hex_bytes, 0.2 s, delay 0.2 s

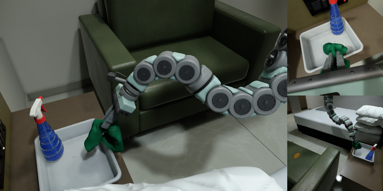R -140 585 548, -59 79 -14, -23 0 97, 11. Base. Camera 1172, 0 64 77, 100 0 0

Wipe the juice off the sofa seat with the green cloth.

69099F71A7577EA8BCF17800800800
